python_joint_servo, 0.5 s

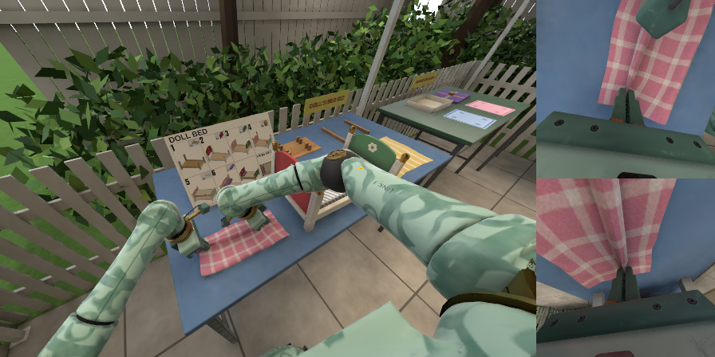R joints 81 14 -109 78 101 -114 10, 496 -164 823, 9 -51 -85, 98 17 0, 3. L joints 38 12 -40 90 78 -114 0, 477 56 822, 5 -28 -96, -98 -17 0, 3. Torso joints 338. Base. Head -22 43. Camera 143 -31 1380, 68 -27 -68, -37 -93 0
right.servo_j([1.418, 0.244, -1.897, 1.369, 1.755, -1.987, 0.175])
right.gripper.move(0.003)
left.servo_j([0.666, 0.211, -0.694, 1.565, 1.356, -1.992, 0.002])
left.gripper.move(0.003)
torso.move(0.338)
base.move(0.000, 0.000, 0.000)
head.move(-0.382, 0.748)

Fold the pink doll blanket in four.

right.servo_j([1.405, 0.213, -1.877, 1.275, 1.736, -1.968, 0.103])
right.gripper.move(0.029)
left.servo_j([0.701, 0.193, -0.686, 1.486, 1.347, -1.962, -0.052])
left.gripper.move(0.028)
head.move(-0.384, 0.747)
